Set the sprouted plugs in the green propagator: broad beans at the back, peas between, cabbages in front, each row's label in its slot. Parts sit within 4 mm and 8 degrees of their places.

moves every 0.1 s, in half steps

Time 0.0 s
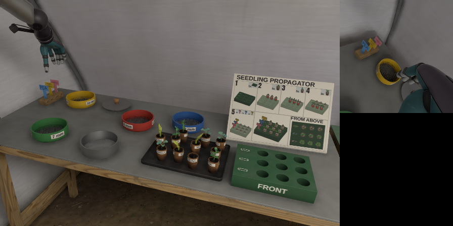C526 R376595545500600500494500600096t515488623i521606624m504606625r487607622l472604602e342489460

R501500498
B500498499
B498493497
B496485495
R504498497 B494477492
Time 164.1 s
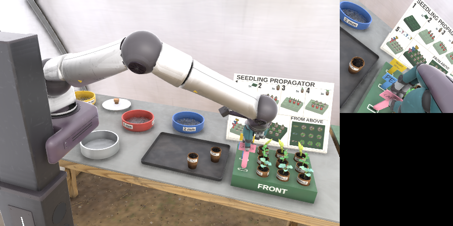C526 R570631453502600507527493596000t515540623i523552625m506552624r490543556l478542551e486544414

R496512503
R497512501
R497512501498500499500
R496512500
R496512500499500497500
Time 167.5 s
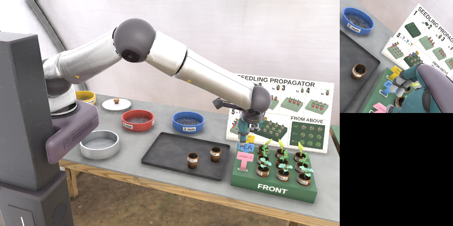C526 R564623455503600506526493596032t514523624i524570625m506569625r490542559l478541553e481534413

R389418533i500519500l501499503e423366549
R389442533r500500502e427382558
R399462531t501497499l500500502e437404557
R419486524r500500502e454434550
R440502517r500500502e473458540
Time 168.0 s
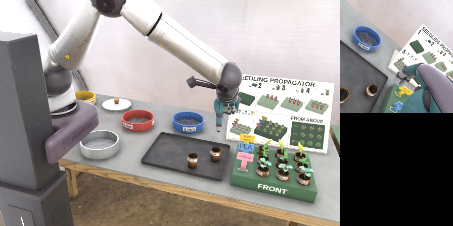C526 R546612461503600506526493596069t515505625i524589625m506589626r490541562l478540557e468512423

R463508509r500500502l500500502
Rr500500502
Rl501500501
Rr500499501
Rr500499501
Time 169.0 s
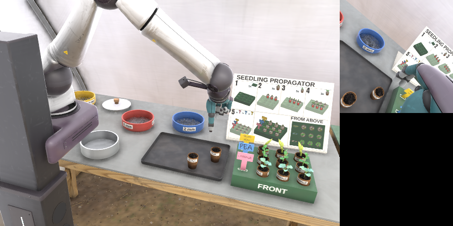C526 R541613463503600507526493596070t515504624i524589625m506589626r490540566l479539559e466510426

done
